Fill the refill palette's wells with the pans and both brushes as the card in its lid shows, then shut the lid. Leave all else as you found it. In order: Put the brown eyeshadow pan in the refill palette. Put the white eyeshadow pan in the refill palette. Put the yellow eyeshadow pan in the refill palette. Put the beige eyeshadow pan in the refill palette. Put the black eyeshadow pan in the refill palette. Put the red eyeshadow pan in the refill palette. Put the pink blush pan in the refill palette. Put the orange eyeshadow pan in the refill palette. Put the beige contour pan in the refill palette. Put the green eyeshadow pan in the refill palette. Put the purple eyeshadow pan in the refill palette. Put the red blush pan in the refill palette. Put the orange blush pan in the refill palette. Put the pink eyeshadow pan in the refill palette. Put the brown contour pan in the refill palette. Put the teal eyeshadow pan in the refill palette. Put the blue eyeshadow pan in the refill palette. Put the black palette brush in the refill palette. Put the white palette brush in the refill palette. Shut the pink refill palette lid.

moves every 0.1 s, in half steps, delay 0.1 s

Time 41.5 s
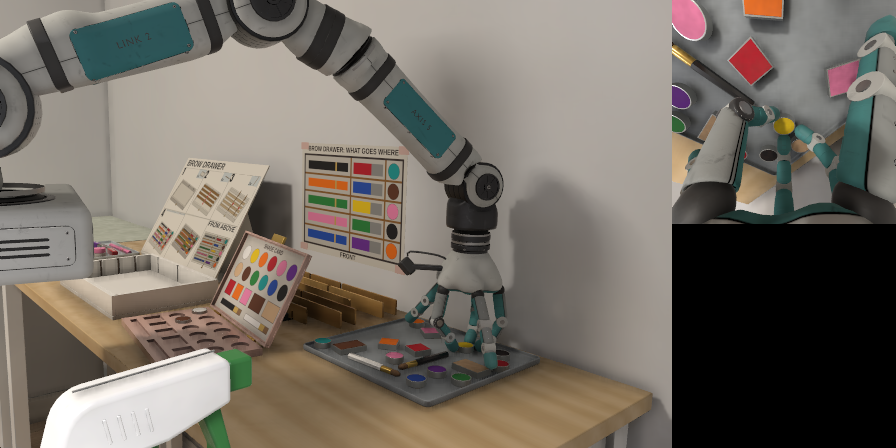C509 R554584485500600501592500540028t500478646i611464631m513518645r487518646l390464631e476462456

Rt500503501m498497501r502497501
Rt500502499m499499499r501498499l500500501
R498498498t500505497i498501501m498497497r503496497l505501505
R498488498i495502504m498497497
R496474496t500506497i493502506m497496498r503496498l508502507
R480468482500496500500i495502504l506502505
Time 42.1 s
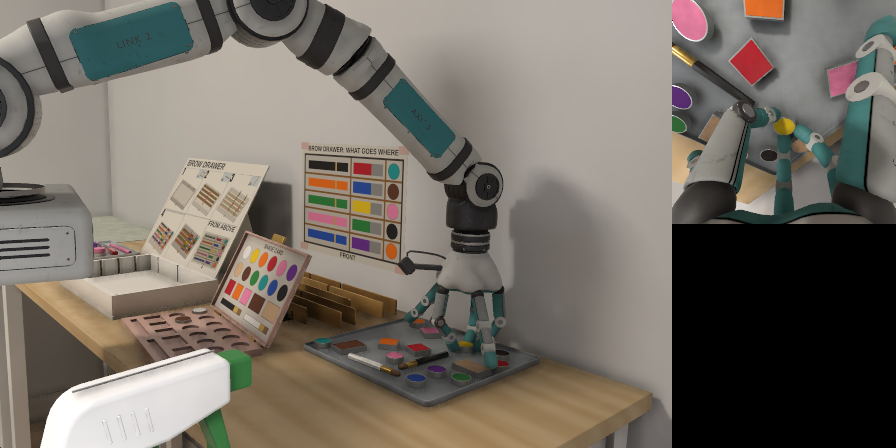C509 R554584485500600501592500540024t500480646i608465633m512517646r488516646l390464632e476461456

R457468466500490500500t500505498l505502504
R429468449500484500500i499500500
R408468437500480500500
R394476436500478500500l502501502
R387488441500478502500
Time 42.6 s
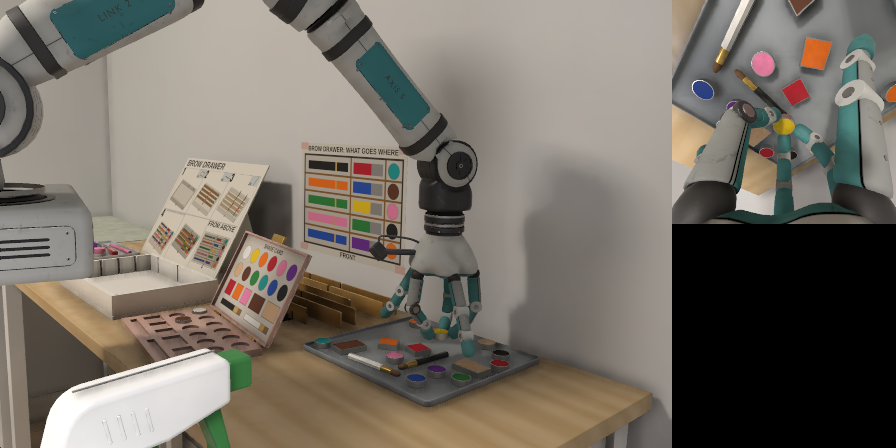C509 R539575475501600501587499550024t500480646i599468641m512517646r488516646l397467638e467444450

R380496450500480502500
R377498458498480502500i504499497l501500500
R374498472498482502500
R373500486500486500500
R373500504500488500500
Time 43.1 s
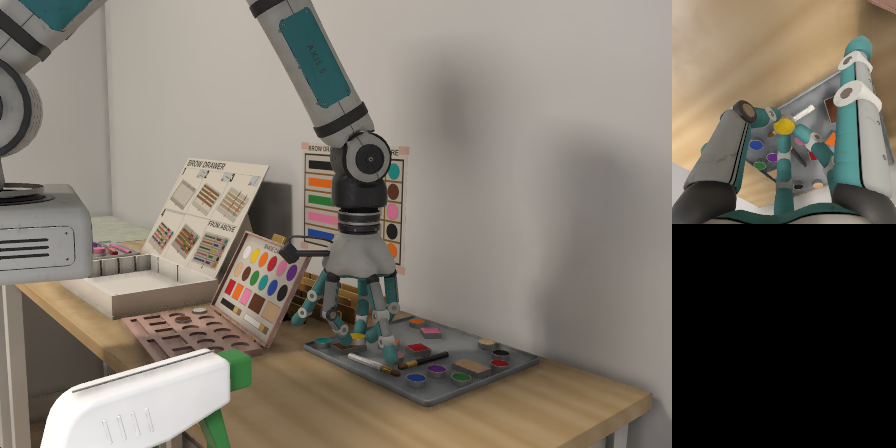C509 R506574463500600500575500566024t500480646i598468641m512517646r488516646l402468641e451427445

R374498520500488502500
R380498541500490502500
R388498558500494502500
R397498573500496502500
R407498586502496502500
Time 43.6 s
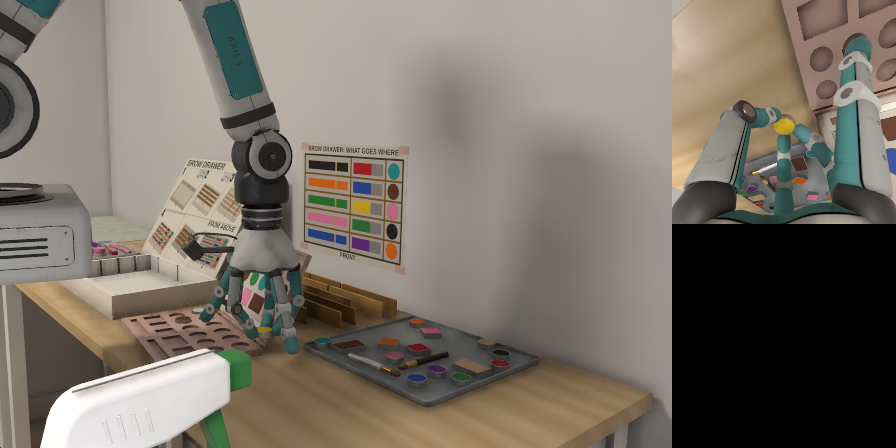C509 R472574471501600500568500573024t500480646i598468641m512517646r488516646l403469642e435419449

R420500599
R430502606
R441508611502502502500
R453514610502504502500
R465520593
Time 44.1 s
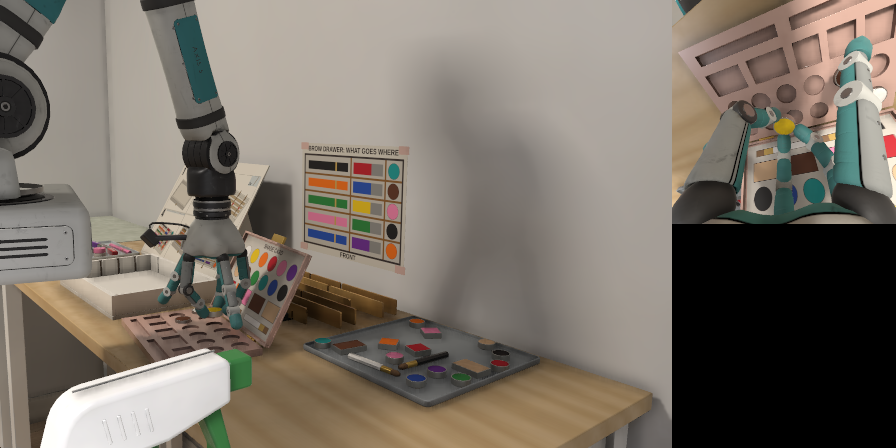C509 R451575499501600500567500574024t500480646i598468641m512517646r488516646l403469642e425420463

R477520574
R487516551502502500500
R493510529
R497504514
hold
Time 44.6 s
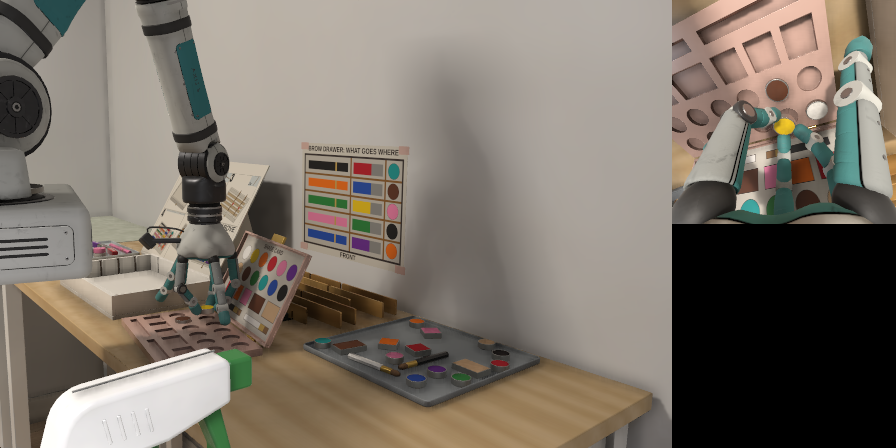C509 R445580517500600500569500572024t500480646i598468641m512517646r488516646l403469642e424426475

hold
hold
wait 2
Rr503495498
hold
hold
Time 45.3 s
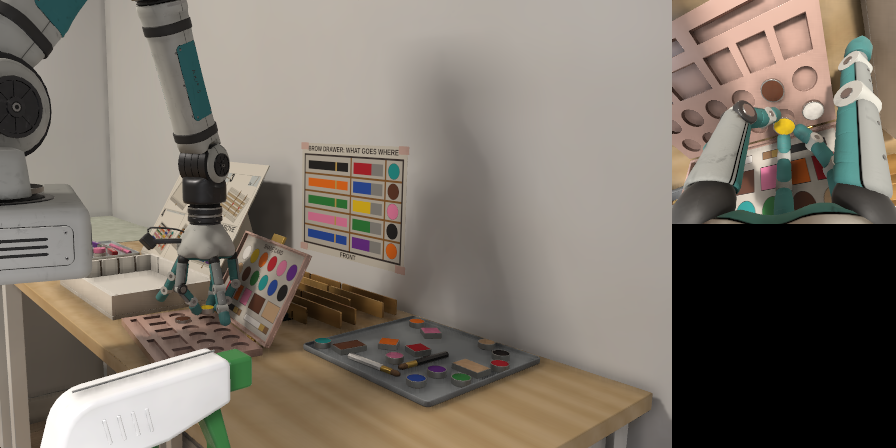C509 R445580517500600500569500572024t500480646i598468641m512517646r488516646l403469642e424426476

R498504498500502500500
R498510498t500504498i503499498m498498499r503497498l496499497
R500510498t500501500i501500499m499499500r501499500l498500499
R500506498t500499500i501500500m500501500r500501500l499500500
R500502498
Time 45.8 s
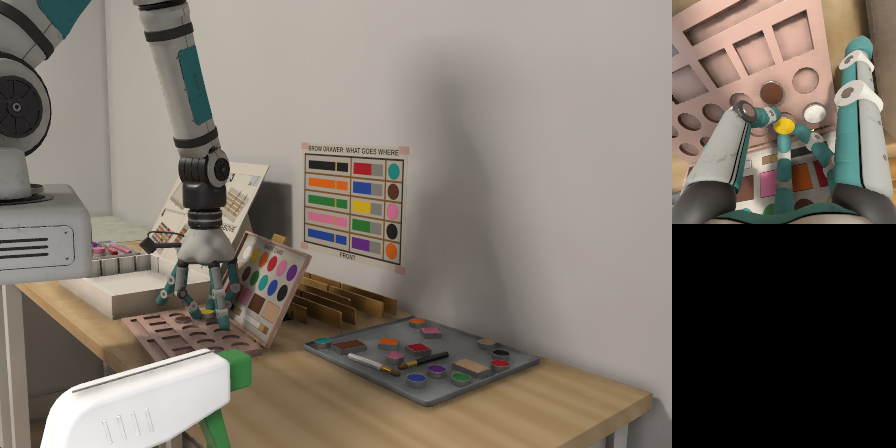C509 R445582517500600500570500572025t500480647i597468642m512517647r488516647l403469642e425428477

Rt500499500m501501500r499501500
Rt500499500
Rt500497500i502499499m502502500r497504500l498499499
R498496498r497504500
R498494498m501501500r497504500
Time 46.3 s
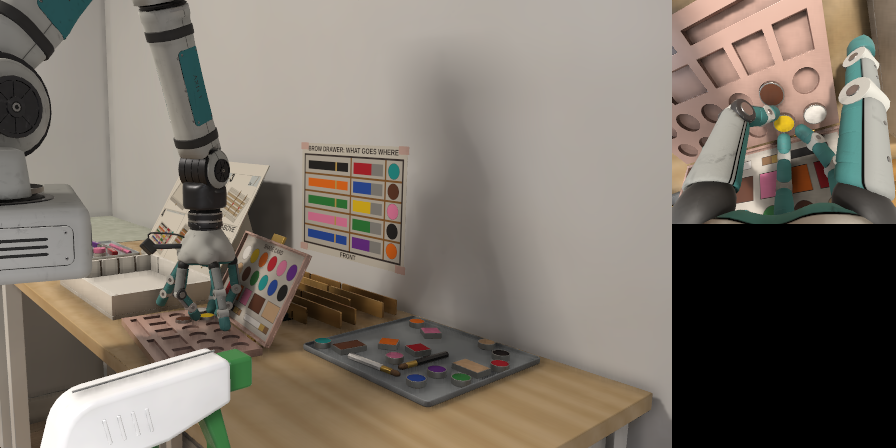C509 R445582517500600500570500572029t500477646i599468640m513519646r487518647l402468641e425428477

R500494498i501500499r499502500l499499499
Ri505498496l495498496
Rl494498496
Ri512496491m500501500r500499500l489497492
R498496498l491497493
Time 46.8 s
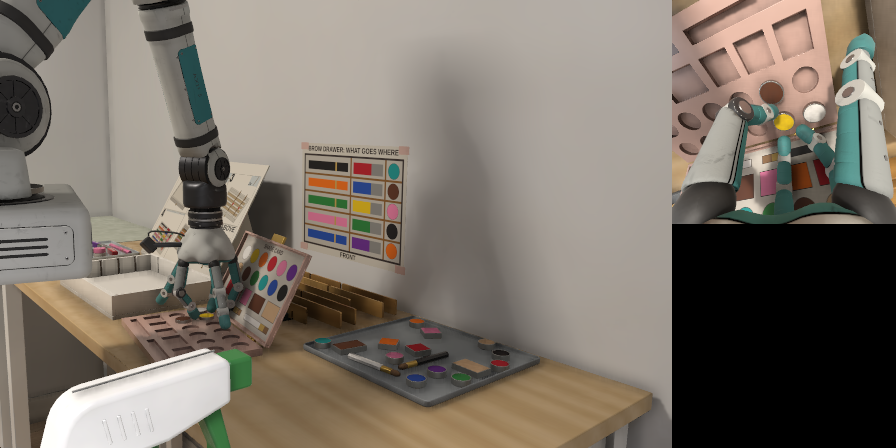C509 R445582517500600500570500572033t500476647i600467640m514519646r485521647l400467640e425428477

R498486498
R501476492i504499497l494498495
R507476473t500499500i504499497l495498495
R513478447t500498500i504499497m501501500r499501500
R524478418t500494500i504499496m503504500r497504500l497499497
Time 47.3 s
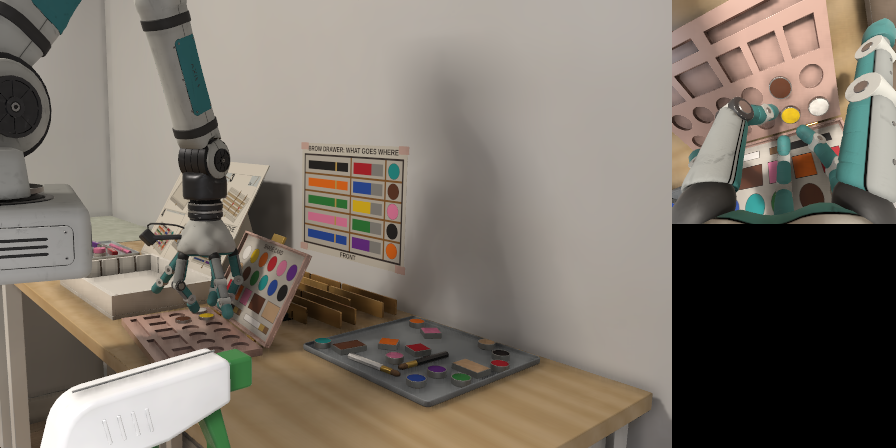C509 R446577513500600500570500572034t500475647i609465633m514520646r485520647l390464632e424425473

R534478397t500492500m505507500r495507500l496499496
R543482390t500490500m507509500r494509500l497499498
R551490388500498500500t500489500m508510500r493510500l496499496
R559496391500482500500t500488500m508510500r493510500l497499497
R568498398498466498500t500488500m507510500r493510500
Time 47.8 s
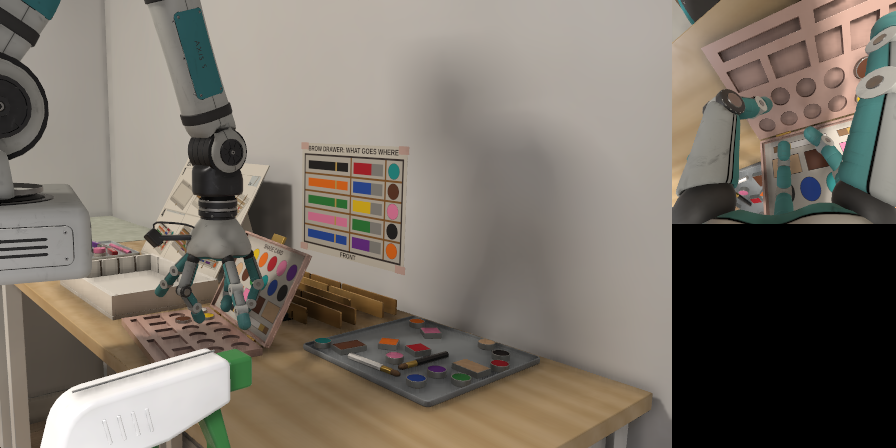C509 R457573485499600501568499574058t500463647i612464629m522530646r478530647l388464630e427418457

R581500407498456498500t500488500m507510500r493510500
R590500418498450498500t500489500m507510500r493510500
R602500439498446498500t500489500m507510500r493510500
R610500460498446498500t500489500m507510500r493510500
R618500487498448498500t500488500m507510500r493510500
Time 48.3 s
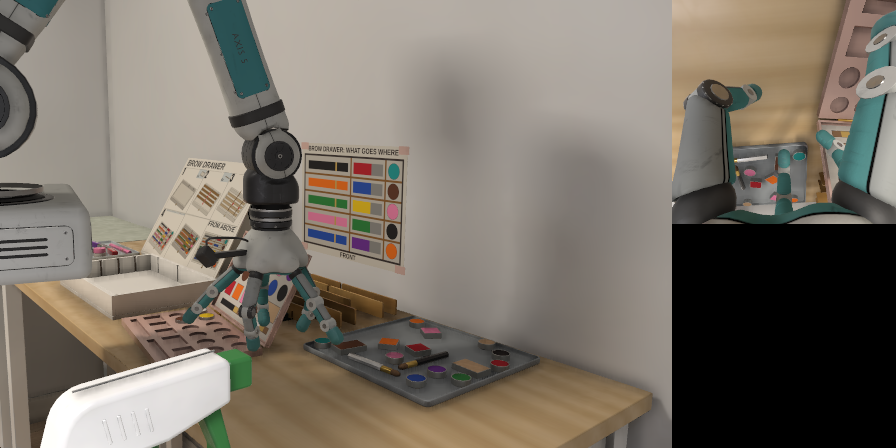C509 R482573464500600502529499596093t500445647i612464629m532544647r468544647l387463628e438419446

R619498511498448500500t500488500m507510500r492510500l501500501
R615498535496446500500t500488500m507510500r492510500
R607500554494448499500t500489500m507510500r493510500
R598500570494462501500t500489500m507510500r493510500
R589500579494480501500t500488500m507509500r493510500
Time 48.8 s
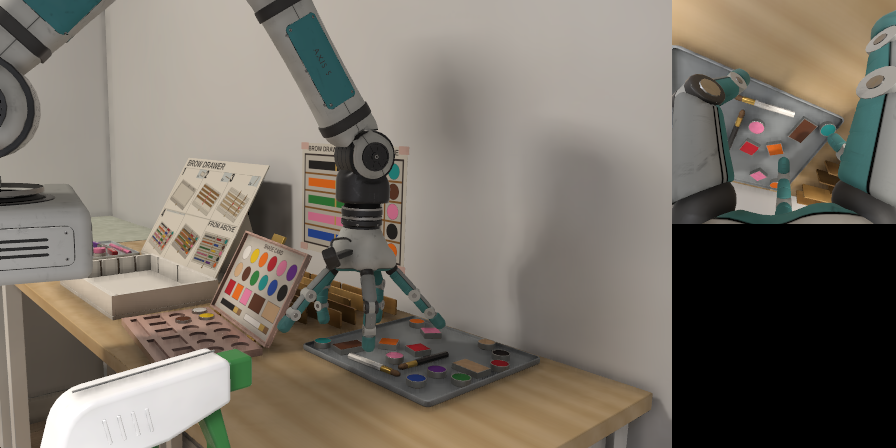C509 R510573470499600499484501599126t500429647i612464629m541557647r458557647l387463629e454430449

R580504586494492499500t500489500m507509500r493510500
R572508585496498500500t500491501m507509500r493509500
R557508574496500502500t500492500m505507500r495507500
R540508560496500502500
R524506540496500500500m501501500
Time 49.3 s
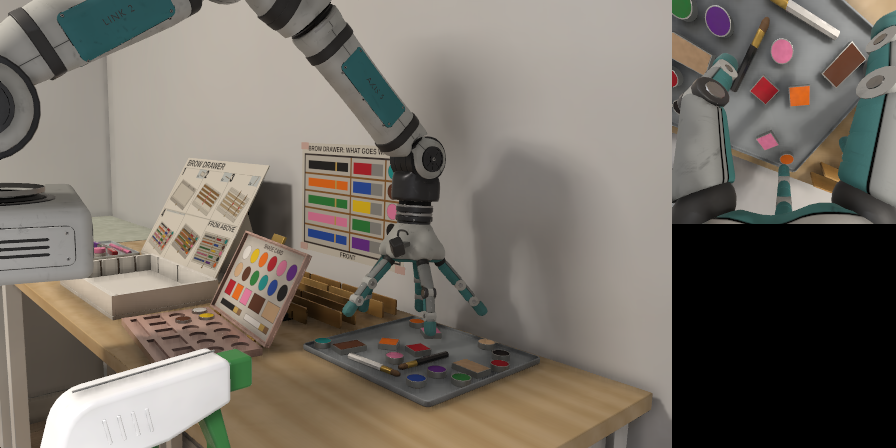C509 R533575494496600492474507596158t500411647i612464629m552572647r447573647l387463629e465447461

R514504523496500500500
R507500511498500500500
hold
hold
hold
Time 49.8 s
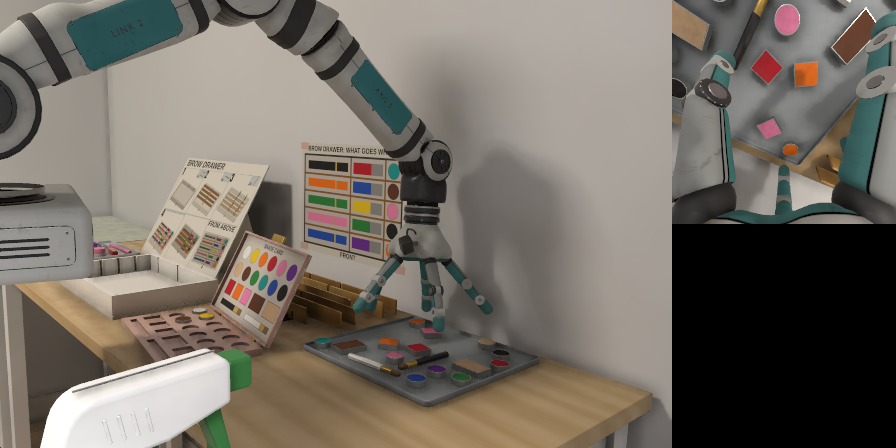C509 R536577500496599489474510596158t500409647i612464629m553573647r447573647l387463629e467454466

hold
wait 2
R498508498
R498518498
R498516498
R498510496
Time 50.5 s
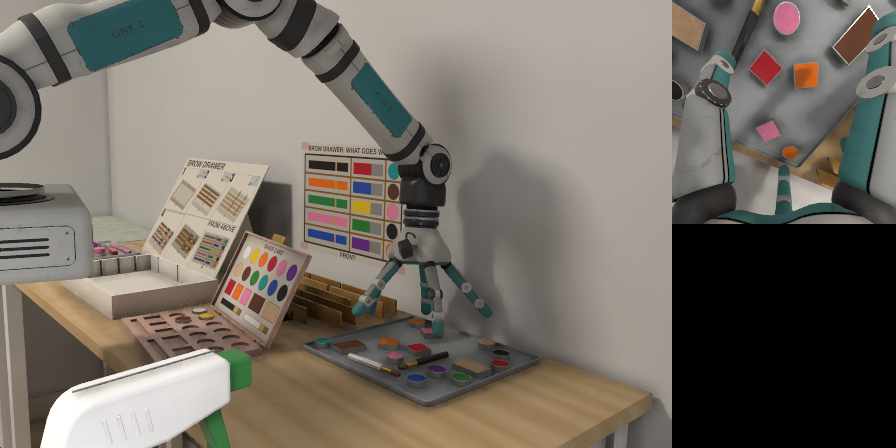C509 R536579500496599489474509596158t500409647i612464629m553573647r447573647l387463629e468455466

R497506494
R493504491
R491502491
R491500489
R487500487r501499500
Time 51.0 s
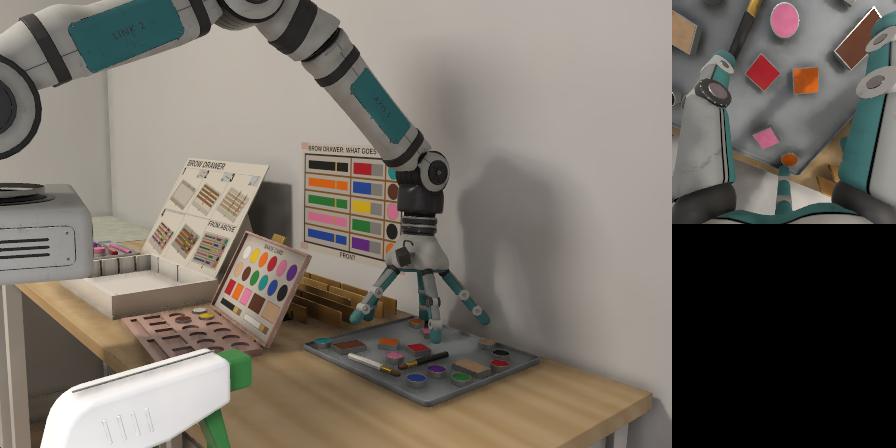C509 R535581498496599489474509596158t500409647i612464629m553573647r447573647l387463629e468455466

R484500482
R482498480
R482496480
R480498480
R482498482
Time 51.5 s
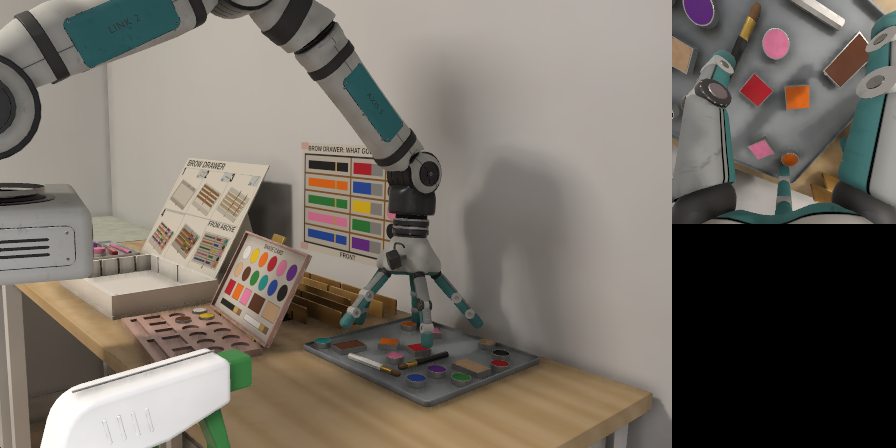C509 R530581494496599489474509596158t500409647i612464629m553573647r447572647l387463629e466451464

R491492489502500498500
R499486494506500499500
R499482494512500497500
R499480492515500495500
R511484485508506497500
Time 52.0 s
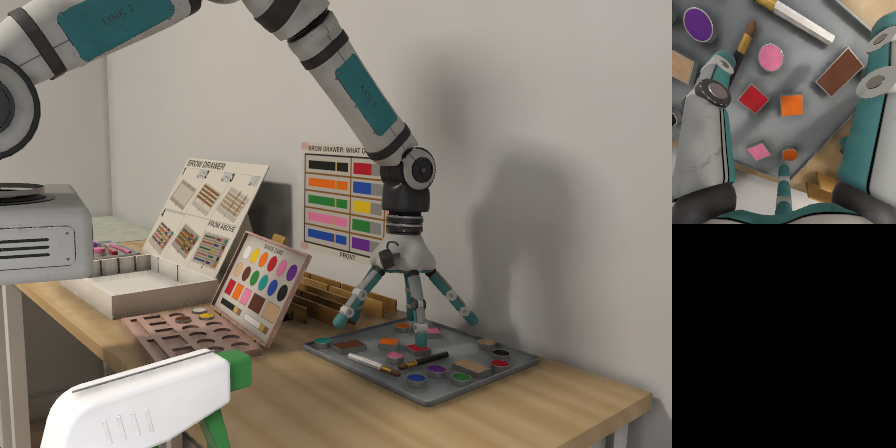C509 R528579492497600494474505596158t500409647i612464629m553573647r447572647l387463629e464446461

R530490479502512500500
R549494471496518502500
R564494462494524503500
R570494458493526505500
R568496458494526503500
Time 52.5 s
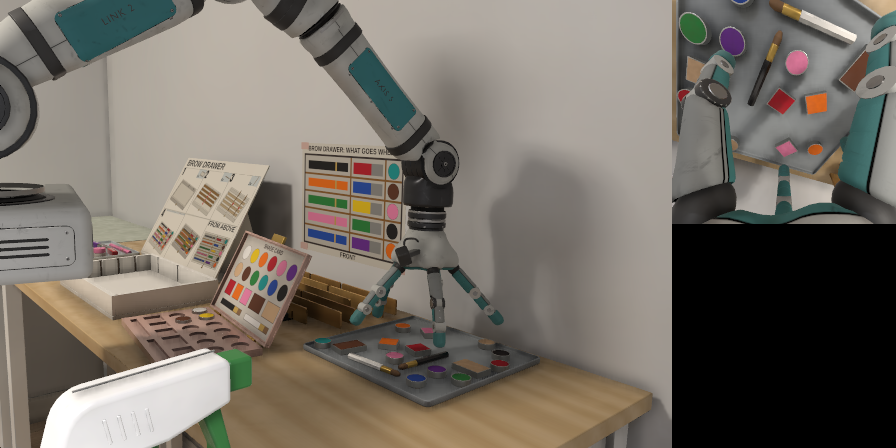C509 R538576486497600496487504599158t500409647i612464629m553573647r447572647l387463629e468449457

R558500463494522501500
R547502470496518502500
R534500479496512502500
R521500486498508502500
R511500493
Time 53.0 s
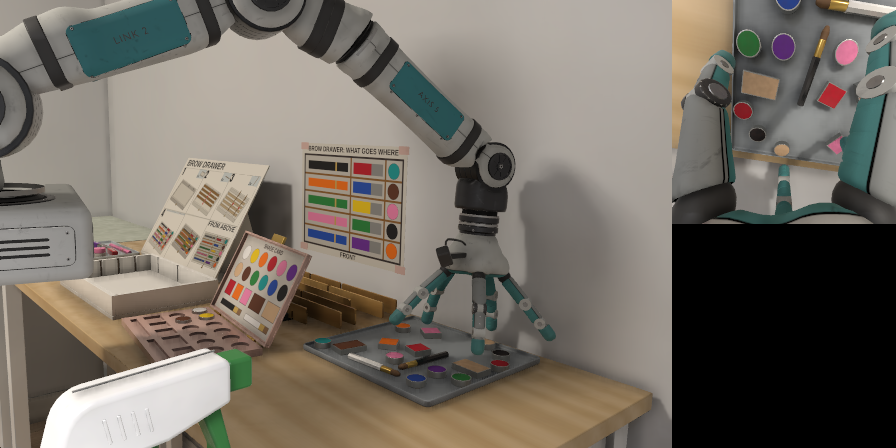C509 R553577477492599491506509599158t500409647i612464629m553573647r447572647l387463629e476460454

R502498496500502498500
hold
hold
hold
hold
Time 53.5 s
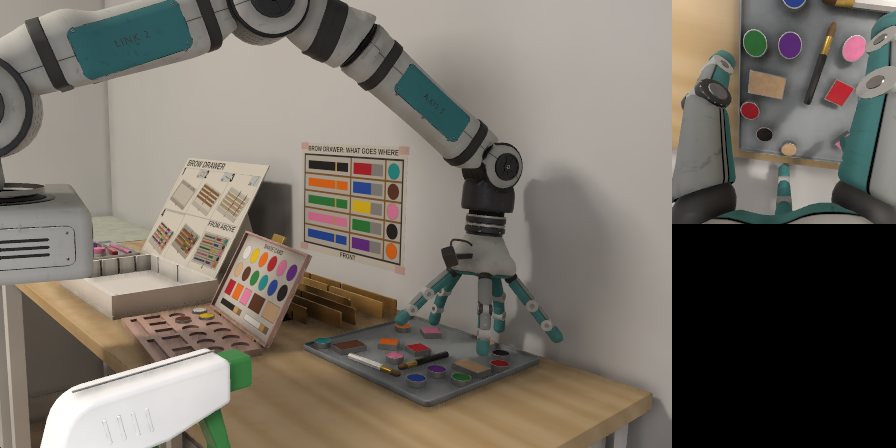C509 R555577476492599491509509599158t500409647i612464629m553573647r447572647l387463629e477461453

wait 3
R498506500
R496514500
R496514498
R498510498
R496504496
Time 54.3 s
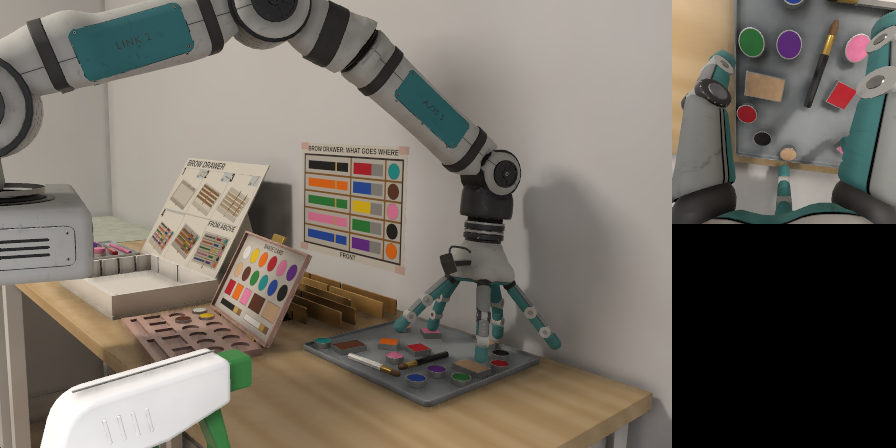C509 R554580476492599491509509599158t500409647i612464629m553573647r447572647l387463629e477463454

R492500495
R489498493
R487498491
R485502489
R481506488
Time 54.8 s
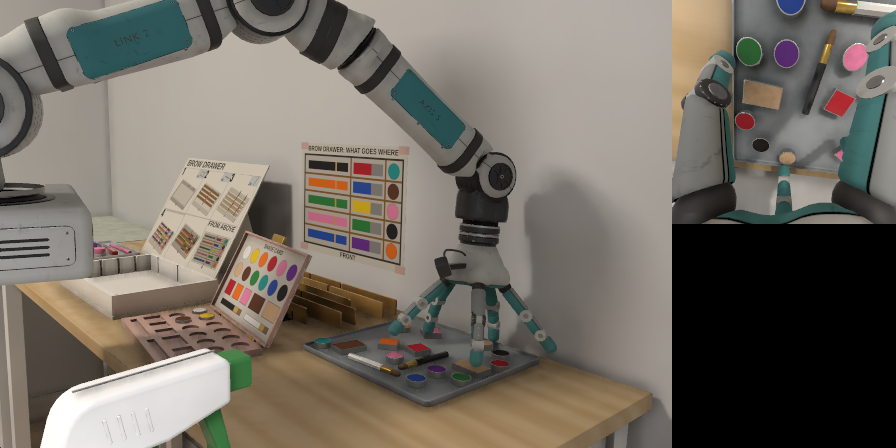C509 R552580474492599491509509599158t500409647i612464629m553573647r447572647l387463629e477461453

R477502486
R477498484
R477498484
R479498486
R489492491502500498500
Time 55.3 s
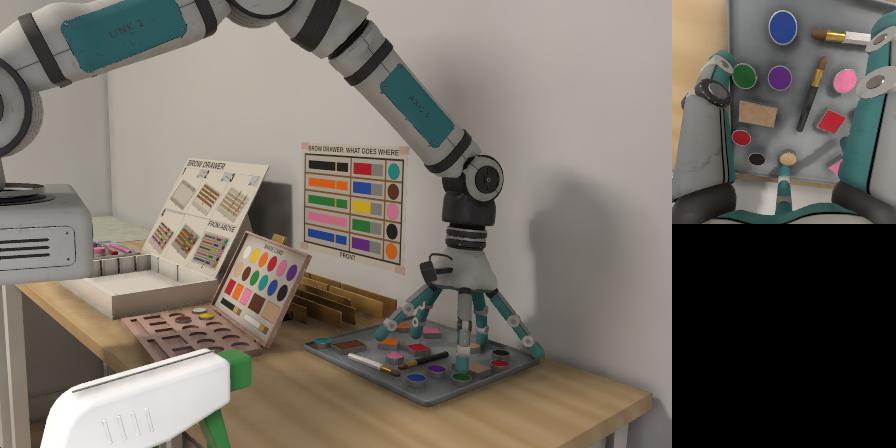C509 R546581471492599492509509599158t500409647i612464629m553573647r447572647l387463629e475456452

R496486496507500495500t500502500m499499500r501499500
R496482496511500493500t500506500m497496500r503496500
R494480495511500491500t500509500m495493500r505494500
R496486498507500493500t500510500m494492500r506492500
R500494500t500510499m494491499r506492499
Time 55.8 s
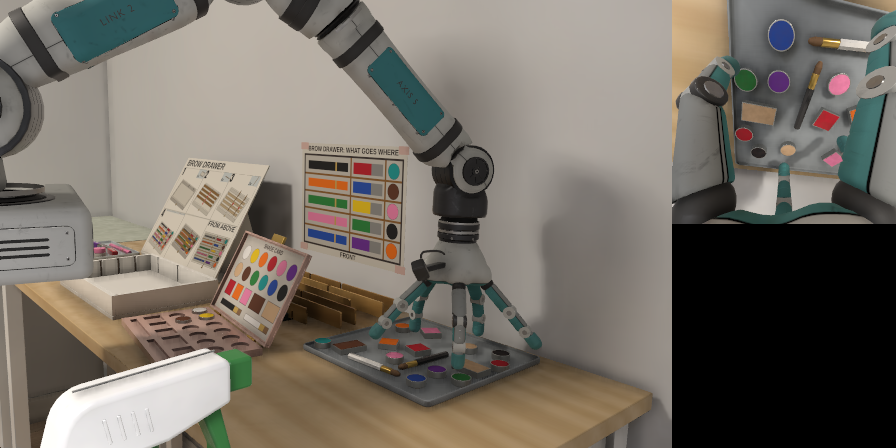C509 R545577470499600499509502600150t500417647i612464629m549567647r451567647l387463629e472450449

R502498502t500508499m494492499r506491499
R503498506t500506500m494492500r506491500
R505498509502498500500t500505500m494492500r506491500
R507496511t500506500m493491500r506491500
R509496513t500507500m493490500r507491500
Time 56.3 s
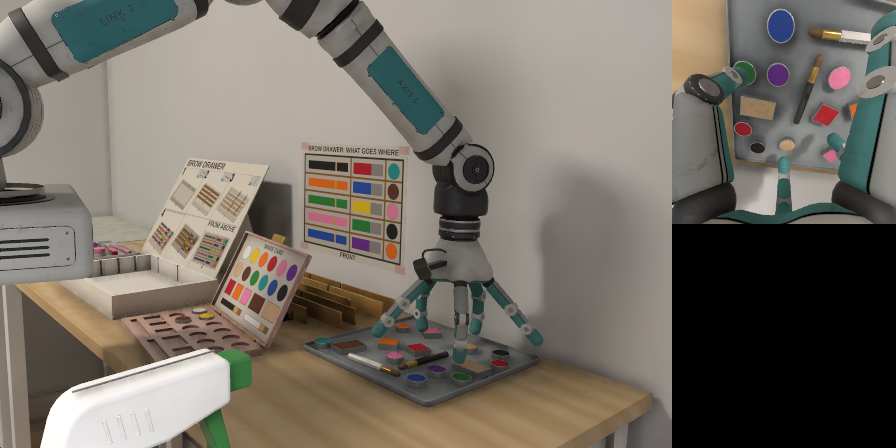C509 R547577472499600500508501600122t500428647i612464629m540555647r461554647l387463629e471450449

R509498513t500508500m493491500r507491500
R511498515500498500500t500508500m493491500r507490500
R511498515t500508500m493490500r507490500
R511500515500498498500t500508500m493490500r507490500
R511500515t500508500m493490500r507490500
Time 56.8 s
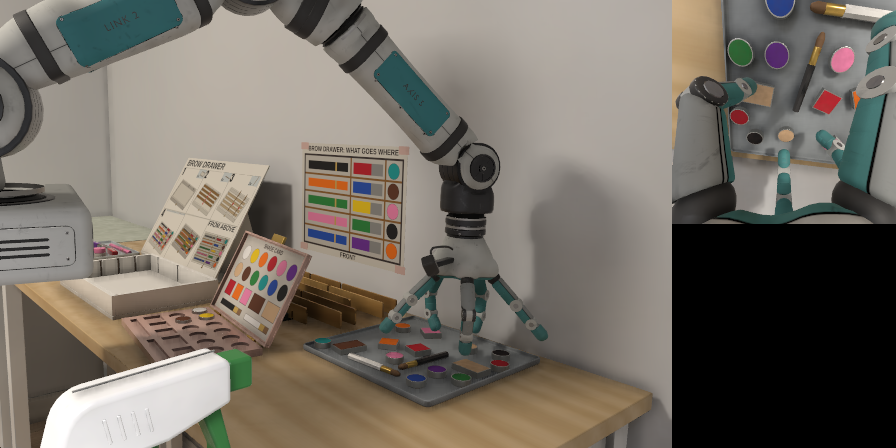C509 R550577476499600499507501600092t500440647i612464629m530541647r470541647l387463629e473452451

R512500517t500509500m493490500r507490500
R512502517502498500500t500510500m493490500r507490500
R511504515t500511500m493490500r507490500
R509504513t500511500m493490500r507490500
R509504513t500512500m496494500r503496500
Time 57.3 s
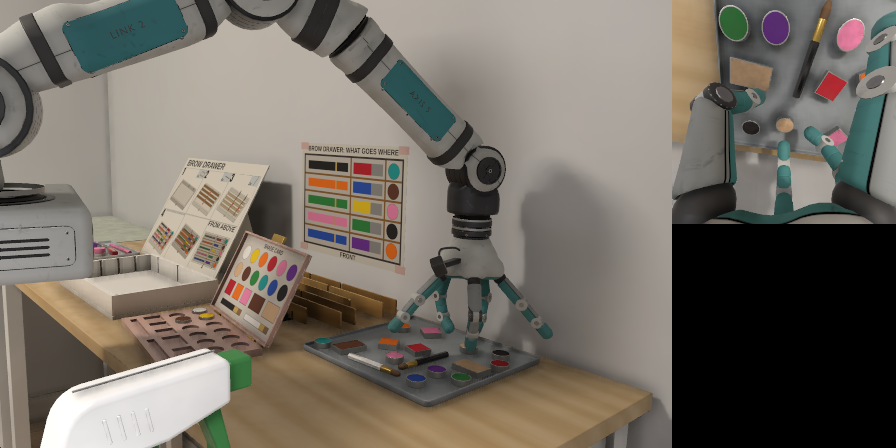C509 R553578481499600500506500600059t500454647i612464629m520527647r480527647l387463629e474456453

R507504511500498498500t500512500m497495500r504495500
R505504509t500512500m498497500
R505502507t500511500
Rt500502499i500500501m497497499r502497499
R500500500t500504498i496501504m496495498r504495498l503501503
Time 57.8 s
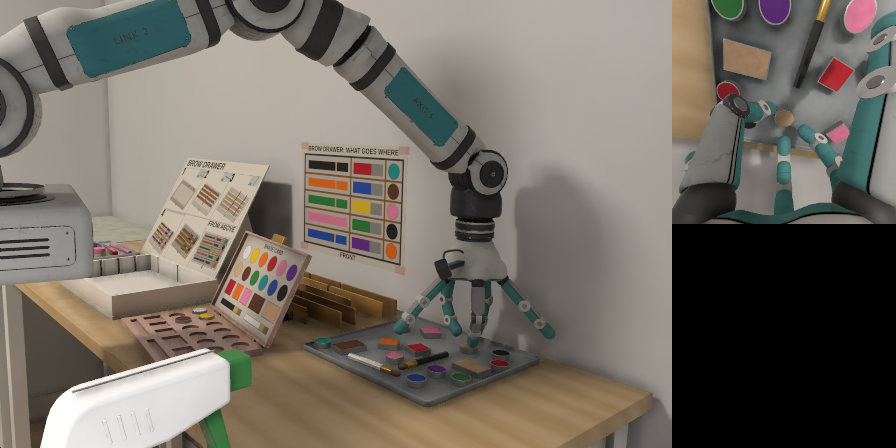C509 R555580484500600500505500600037t500472647i612464629m515521647r485521647l387463629e475460455

R500500500t500502500i500499500m500499500r500499500l500500499
Rt500503500i499500500m499499500r501499500l500501500
Rt500504499i499500501m499498499r502498499l502501502
Rt500501500i502500498m501502500r499502500l496499496
Rl496499496
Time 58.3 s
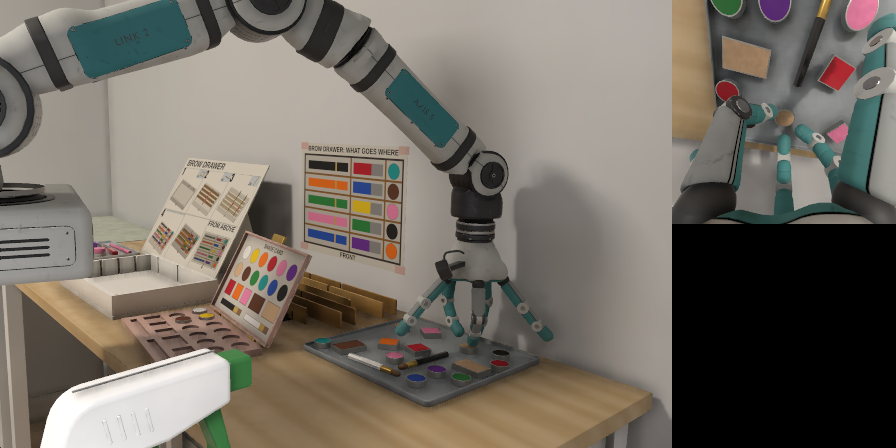C509 R556580484500600500505500600030t500475645i611464631m513518646r487518646l391465633e476460455

Rt500499501
Ri502499498l496499496
Ri503499497
hold
Ri501500499
Ri501500499
hold
Ri502499498
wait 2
